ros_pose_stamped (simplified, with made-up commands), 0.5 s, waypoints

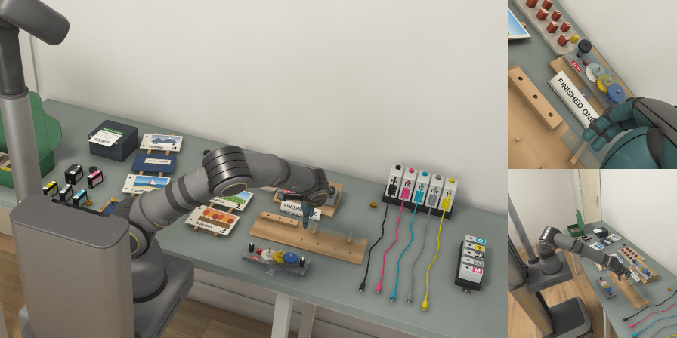R 454 -306 92, -1 1 -100, 99 11 -1, 40, tips 13 13 105, 20 66 105, 5 66 105. Base. Camera -894 -551 1166, 79 24 -56, 33 -94 7
pose: {position: {x: 0.4542, y: -0.3055, z: 0.0916}, orientation: {x: -0.668, y: -0.744, z: 0.000, w: 0.006}}
gripper: {position: 0.0403}
thumb: {thumb_x: 0.0126, thumb_y: 0.0130, thumb_z: 0.1046}
index: {index_x: 0.0201, index_y: 0.0659, index_z: 0.1052}
middle: {middle_x: 0.0053, middle_y: 0.0659, middle_z: 0.1051}
base: {forward: 0.0000, left: 0.0000, turn_left: 0.000}

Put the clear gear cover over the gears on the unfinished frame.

pose: {position: {x: 0.5100, y: -0.3711, z: 0.0569}, orientation: {x: -0.701, y: -0.713, z: 0.003, w: 0.001}}
gripper: {position: 0.0401}
thumb: {thumb_x: 0.0127, thumb_y: 0.0132, thumb_z: 0.1046}
middle: {middle_x: 0.0053, middle_y: 0.0660, middle_z: 0.1051}
base: {forward: -0.0001, left: 0.0001, turn_left: 0.000}
